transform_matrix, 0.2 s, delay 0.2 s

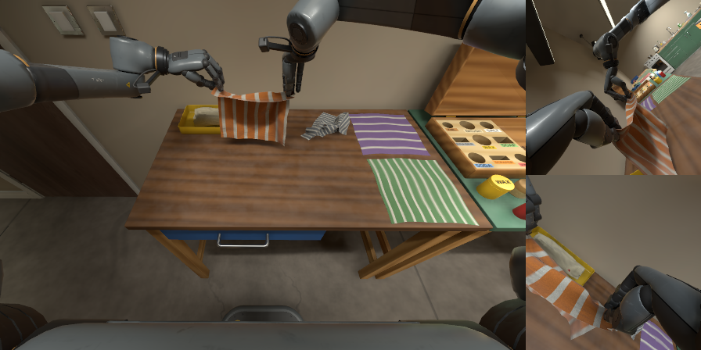R 690 -73 1106, 1 -1 -100, 100 0 1, 0, tips 17 33 122, 23 46 123, 6 46 124, -13 48 121. L 691 132 1112, 23 -55 -81, -7 82 -57, 0, tips 14 -43 124, 24 -50 124, 6 -50 126, -13 -48 121. Base. Head 0 52. Camera 125 0 1416, 62 0 -79, 0 -100 0
right matrix: -0.004 1.000 0.006 0.690 1.000 0.004 -0.013 -0.073 -0.013 0.006 -1.000 1.106; gripper: 0.000; thumb: 0.017 0.033 0.122; index: 0.023 0.046 0.123; middle: 0.006 0.046 0.124; ring: -0.013 0.048 0.121
left matrix: -0.971 -0.066 0.228 0.691 -0.184 0.817 -0.546 0.132 -0.150 -0.572 -0.806 1.112; gripper: 0.000; thumb: 0.014 -0.043 0.124; index: 0.024 -0.050 0.124; middle: 0.006 -0.050 0.126; ring: -0.013 -0.048 0.121
base: 0.000 0.000 0.000
head: 0.002 0.907

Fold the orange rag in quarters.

right thumb: 0.020 0.058 0.112; index: 0.022 0.032 0.117; middle: 0.006 0.040 0.120
left matrix: -0.971 -0.066 0.228 0.691 -0.183 0.817 -0.547 0.132 -0.150 -0.573 -0.806 1.112; thumb: 0.020 -0.072 0.110; index: 0.023 -0.035 0.116; middle: 0.006 -0.038 0.119; ring: -0.013 -0.048 0.120
head: 0.004 0.906
